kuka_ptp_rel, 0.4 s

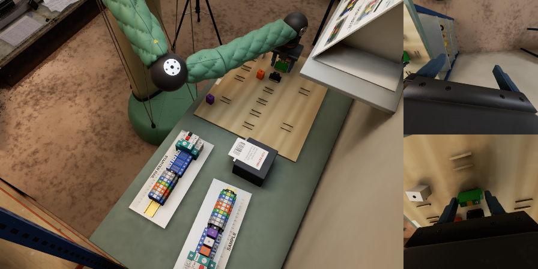R joints 61 9 -86 91 -119 89 -28, 658 202 38, 0 0 -100, 95 32 0, 62. L joints 6 106 -25 129 91 -66 34, 498 548 253, 0 0 -100, 0 100 0, 110. Torso joints 866. Base. Camera 1075 -625 953, -37 34 -86, 67 74 0

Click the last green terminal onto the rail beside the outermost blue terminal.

R: PTP_REL {A1 0.51, A2 0.12, A3 0.33, A4 0.66, A5 0.57, A6 0.68, A7 0.31}
R: GRIP(42.7)
